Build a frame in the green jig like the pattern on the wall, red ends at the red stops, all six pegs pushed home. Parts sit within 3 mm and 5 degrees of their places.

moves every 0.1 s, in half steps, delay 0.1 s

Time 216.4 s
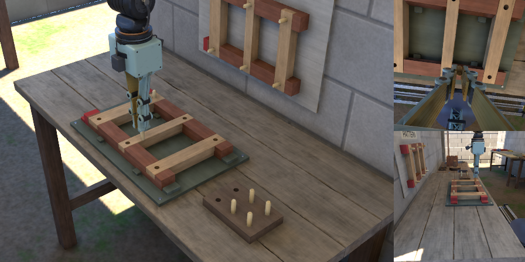C536 R464698540501600499562498422010e422510500

R421502579
R421502577
R424502576
R426504574
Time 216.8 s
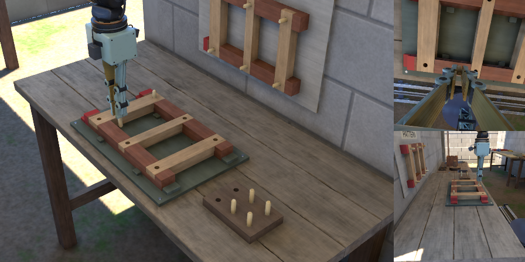C536 R449698554501600499562498422010e414511508

R437508565
R451512550
R467516533
R481516520
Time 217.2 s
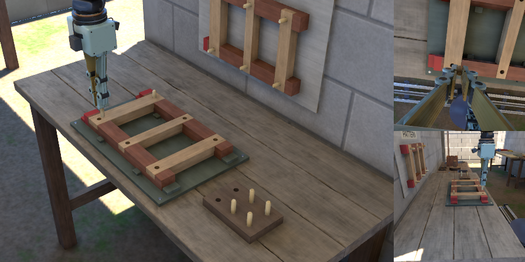C536 R435699567501600499562498422010e405513517

R494510509
hold
hold
hold
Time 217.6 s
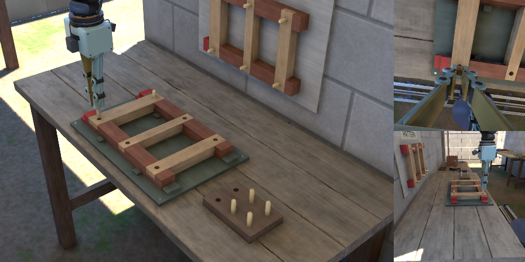C536 R433702570500600500562500422010e405514519

R500506500
R500510500
R500516500
R500518500
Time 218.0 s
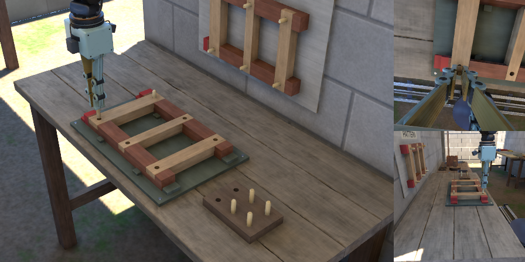C536 R433703570500600500562500422010e405515519

R502524500
R500528500
R500528500
R500524500
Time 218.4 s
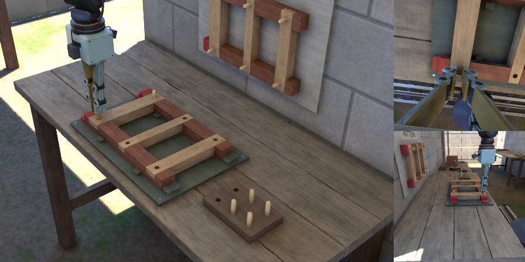C536 R433708570499600500562500422010e407519523

R500518500
R500514500
R500508500
hold
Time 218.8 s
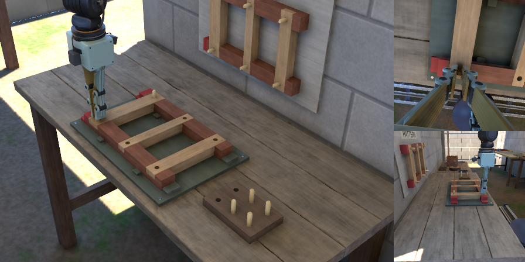C536 R433711570500600500562500422010e408521524

R500506500
hold
R500506500500500500523
R500504500
